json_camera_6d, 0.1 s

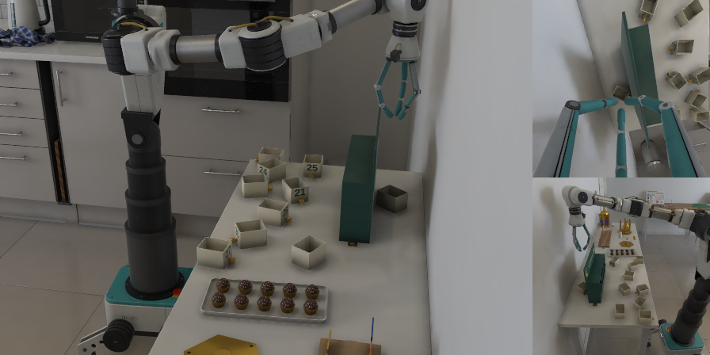R 334 -165 1729, -2 90 43, -59 -35 72, 15, tips 0 -14 199, 12 7 199, -12 7 199. Base. Camera 879, 0 -91 -42
{"arm": {"position": [0.334, -0.165, 1.729], "rotation": [-0.807, 0.243, -0.539, -0.591, -0.355, 0.725], "gripper": 0.015, "thumb": [0.000, -0.014, 0.199], "index": [0.012, 0.007, 0.199], "middle": [-0.012, 0.007, 0.199]}, "base": [0.000, 0.000, 0.000]}

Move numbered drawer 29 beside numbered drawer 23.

{"arm": {"position": [0.369, -0.143, 1.772], "rotation": [-0.769, 0.270, -0.579, -0.639, -0.324, 0.698], "gripper": 0.015, "thumb": [0.000, -0.014, 0.199], "index": [0.012, 0.007, 0.199], "middle": [-0.012, 0.007, 0.199]}, "base": [0.000, 0.000, 0.000]}
